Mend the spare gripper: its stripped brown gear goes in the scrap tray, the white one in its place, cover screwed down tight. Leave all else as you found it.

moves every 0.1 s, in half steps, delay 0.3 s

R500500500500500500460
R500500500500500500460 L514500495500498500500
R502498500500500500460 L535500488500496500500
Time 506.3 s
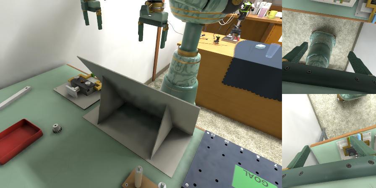C537 R441557475500600500576500435110e472481537 L519557414500600500425500566110e590512414

R502498500500500500460 L568502481500494500500
R502498500500500500466 L600502471500492500500
L623504463500488500500
L631506459500486500500e621522495
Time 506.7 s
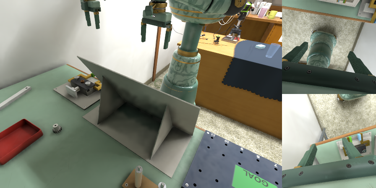C537 R441557475500600500576500435055e472481537 L524557412500600500423500564110e594514414

L633506459500488498500e625510489
L633506459500488498500
L635510462500486498500
L635518466500486498500
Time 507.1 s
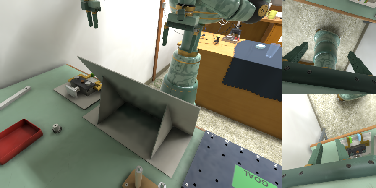C537 R441557475500600500576500435036e472481537 L550558404499600500418499557110e617520413

L634530472500486498500
L630544477500484498500
L623558487500484498500
L615572496500484500500
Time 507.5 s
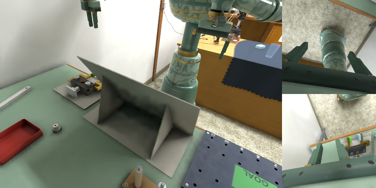C537 R441557475500600500576500435036e472481537 L578561396499600500413499549110e645517411

L604586507498482500500
L595596517498482500500
L584604524500484500500
L576610528500484500500
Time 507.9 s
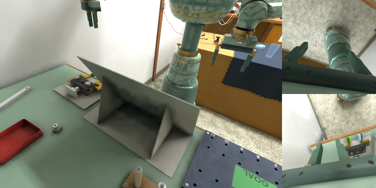C537 R441557475500600500576500435036e472481537 L607578394500600500407500536110e674503414

L570610529498486500500
L564606531498486500500
L552586526500488500500
L537560519500490500500
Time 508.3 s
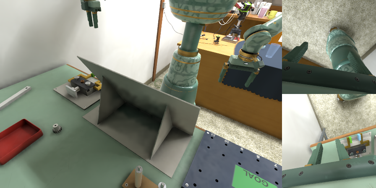C537 R441557475500600500576500435036e472481537 L623598399500600501403500526110e677501419

L521534510
L508512505
hold
hold
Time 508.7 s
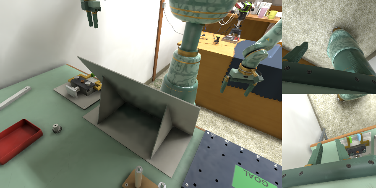C537 R441557475500600500576500435036e472481537 L633615403500600500402500518110e674504424

hold
B502500502
B507500507
B514499514
B520498521
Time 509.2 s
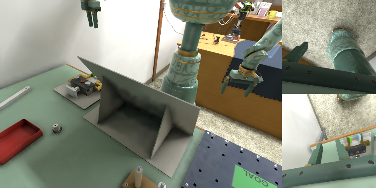C537 R441557475500600500576500435036e471481536 L633616404500600500402500518110e674505424

B525499527
B529499531
B532498533
B533498534
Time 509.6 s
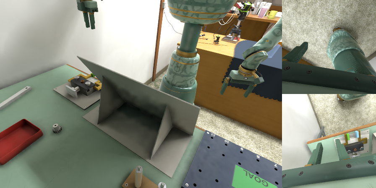C537 R436557463500600500579500439036e462481524 L632616401500600500401500513110e671505424

B532499533
B530499530
B526499526
B521499521
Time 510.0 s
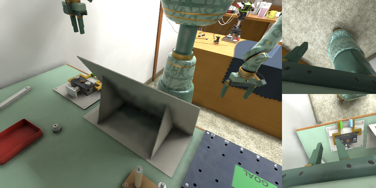C537 R429557442500600500584500446036e451481507 L630616397500600500400500505110e667505423

B514499515
B507499508
hold
hold
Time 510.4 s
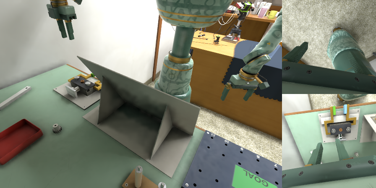C537 R425557421500600501588500453036e441481488 L628616392500600500400500497110e663505422

hold
hold
hold
R502500500500502500500
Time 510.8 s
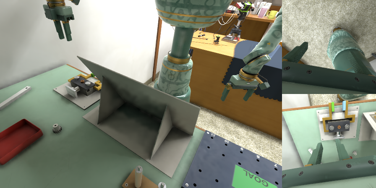C537 R424557418500600500589500454036e440481485 L628616392500600500400500495110e662505422

R506496498500506500500
R513494493500514498500
R519490487500524498500e505510492
R525488482502534498500e507516490
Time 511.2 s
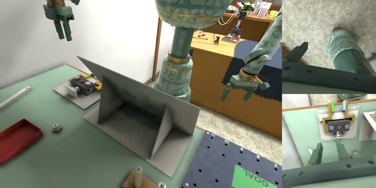C537 R424557418500600500588500453036e440481485 L628616392500600500400500495110e662505422

R529484480502540496500e507516486
R534480478502546496500e509518485
R534476476502552498500e509518485
R536476476504556500500e509520483
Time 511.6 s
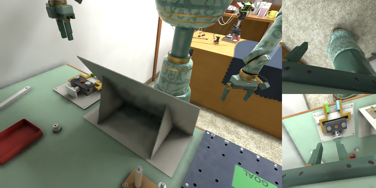C537 R428555415501600501579500439036e441483484 L628616392500600500400500495110e662505422

R534472476504558500500e511520483
R532472476502558500500e511520483
R530472478500558502500e511518483
R525472482500554502500e511518483
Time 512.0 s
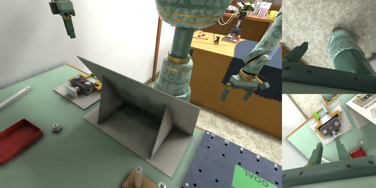C537 R435550410503600502551500414036e442487480 L628616392500600500400500495110e662505422

R521474483500550502500e511516485
R517478485500544502500e511514485
R513480487500536504500e509510487
R511486491500526502500e507508490
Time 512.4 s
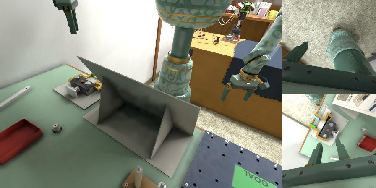C537 R441544405502600501511501401036e445491477 L628616392500600500400500495110e662505422

R504490496500518502500e504506494
R502494498
R502498500500502500500
hold
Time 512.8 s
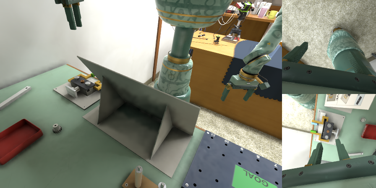C537 R444540403500600500483500401036e447493474 L628616392500600500400500495110e662505422

hold
R500500500
R500504500e492496501 L500504500
R500512500e482492503 L500512500e498514506
R500522500e478496502 L500522500e495524510
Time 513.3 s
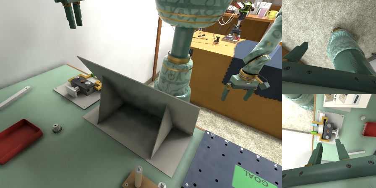C537 R445539402500600500479500402036e447493474 L628616392500600500400500495110e662505422

R498530500e480506503 L500530500e495534508
R498538500e482516501 L500538500e496540506
R500546500e486522501 L500548500e492546505
R500552500e488526501 L500552500e490548503
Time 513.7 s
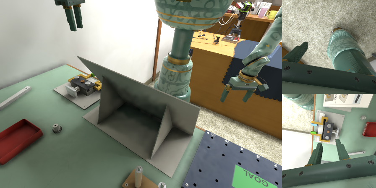C537 R445542402500600500479500402036e444493474 L628619392500600500400500495110e662508423

R500550500e490528501 L500548500e492546503
R500542500e492530499 L502542500e496542504
R500536500e492530499 L502538502e500540504
R500538500e492530499 L500538502e500540504
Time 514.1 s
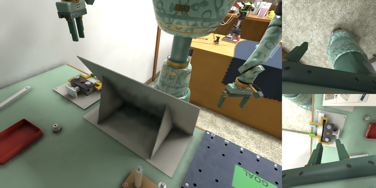C537 R445552402500600500479500402036e441497474 L628629392500600500400500495110e660517424

R500540500e492532499 L500540500e496542504
R500540500e494532500 L500540500e496542502
R500540500e494532500 L500540500e496540502
R500540500e494532500 L500540500e496540502
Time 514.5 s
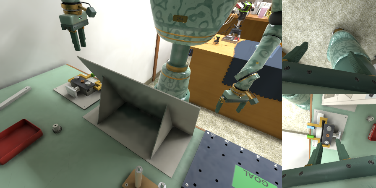C537 R445561402500600500479500402036e439504474 L628638392500600500400500495110e659526424

R500538500e494532500 L500538500e498540502
R500540500e494532500 L500540500e498540502
R500540500e494532500 L500538500e498540502
R500540500e494534500 L500540500e498540502
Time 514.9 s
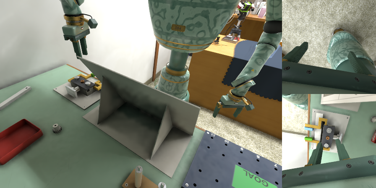C537 R445570402500600500479500402036e438511474 L628647392500600500400500495110e659535425

R500540500e494534500 L500540500e496540502
R500538500e492532499 L500538500e498538502
R500538500e492532499 L500538500e498540502
R500542500e492534499 L502542502e496542502
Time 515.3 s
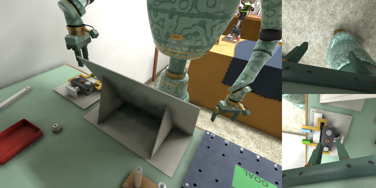C537 R445579402500600500479500402036e437518473 L628655392500600500400500495110e658544425

R500540500e492534499 L500542502e496540502
R500538500e492532499 L500540500e496540502
R500540500e492532499 L500540498e494540502
R500538500e492532497 L502538500e494538504
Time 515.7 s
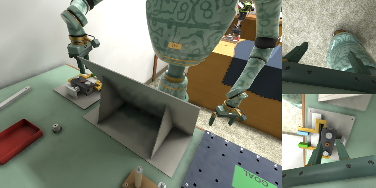C537 R445588402500600500479500402036e435525473 L628664392500600500400500495110e657552426

R500532500e490528499 L500532500e498536506
R500522500e490520499 L500522500e501528508
R500510500e492508499 L500512500e500518506
L500504500e496506504
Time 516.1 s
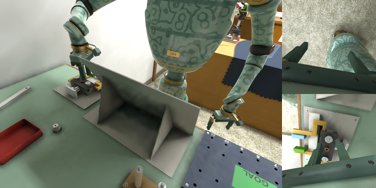C537 R445597402500600500479500402036e433532473 L628673392500600500400500495110e656561426

hold
hold
hold
hold
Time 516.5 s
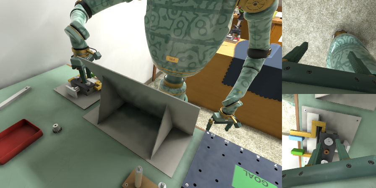C537 R445599402500600500479500402036e432535472 L628676392500600500400500495110e656565427

R500514502
R500528502 L500500500
R500532502498500502500
R498530502
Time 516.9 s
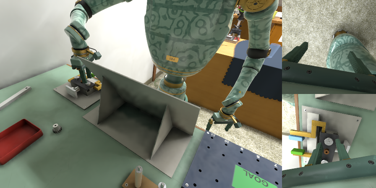C537 R445600402500600500479500402036e432535472 L628676392500600500400500495110e656565427

R498518502
hold
hold
hold
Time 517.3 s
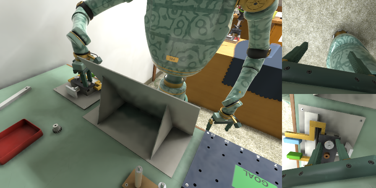C537 R444606403499600500479500402036e433538473 L628676392500600500400500495110e656565427

R500500500500500500464
hold
hold
hold
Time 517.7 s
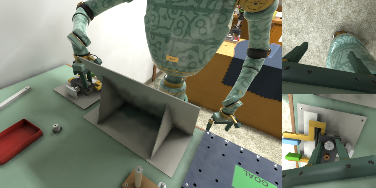C537 R444607403499600500479499402033e433538473 L628676392500600500400500495110e656565427

R502500500500490500500
R502500500500474500500
R502500502500456500500
R502500502500440500500
R502500502502424500500
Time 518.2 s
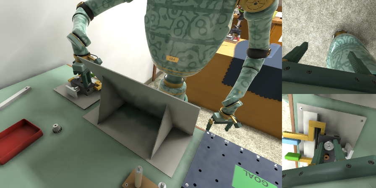C537 R444607403499600499482499402025e433538473 L628676392500600500400500495110e656565427

R502500502502406500500
R502500502502394500500
R502500502500390502500
R502500502500390502500
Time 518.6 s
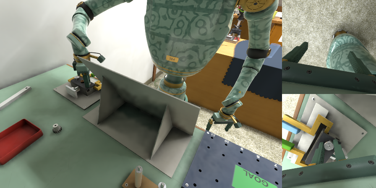C537 R444607403500600499525499403025e433537473 L628676392500600500400500495110e656565427

R500500502502390502500
R500500502502390502500
R500500502502392502500
R500500502502392502500
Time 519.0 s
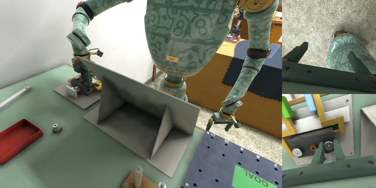C537 R444607402500600499591499460025e433537473 L628676392500600500400500495110e656565427

R500500502500390502500
R500500502500390502500
R500500502500392502500
R500500502500392502500
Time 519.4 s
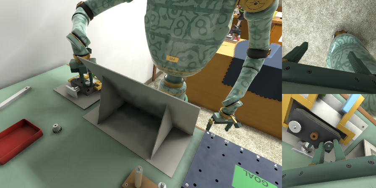C537 R444607402501600500596500530024e433537472 L628676392500600500400500495110e656565427

R500500502500390502500
R498500502500390502500e502506504
R498500502498392502500
R498500502498392502500
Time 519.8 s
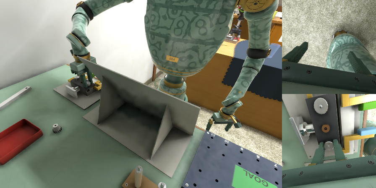C537 R444607403501600500544500590024e433537472 L628676392500600500400500495110e656565427

R498500502500390502500
R498500500500390502500
R500500500500390502500
R500500500500392502500
